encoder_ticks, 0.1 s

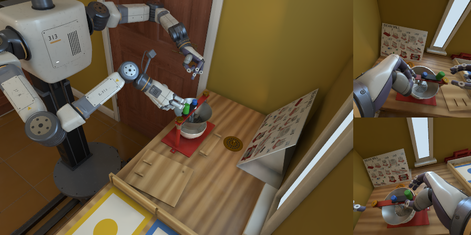R joints 66 14 -69 101 22 -72 118, 604 123 1107, 26 72 -64, 94 -35 -1, 37, tips 14 21 125, 24 73 126, 6 73 125, -10 41 66, -21 39 60. L joints 57 78 -57 117 63 -41 84, 573 282 1115, 28 -65 -71, -92 -38 -2, 0, tips 21 -44 80, 18 -48 125, 6 -44 74, -10 -40 66, -22 -39 60. Torso joints 758. Base. Camera 960 -500 1686, -36 63 -69, 83 55 8
2796,2205,1267,3202,2298,1229,3391,37,14,21,125,24,73,126,6,73,125,-10,41,66,-21,39,60,2698,2933,1404,3378,2765,1585,3003,0,21,-44,80,18,-48,125,6,-44,74,-10,-40,66,-22,-39,60,758,0,0,2048

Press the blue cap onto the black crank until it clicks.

2792,2265,1275,3319,2313,1174,3412,38,14,20,125,24,74,126,6,73,125,-10,41,65,-21,39,59,2698,2933,1404,3378,2764,1585,3003,0,21,-44,80,17,-48,124,6,-44,74,-10,-40,66,-22,-39,60,758,0,0,2048
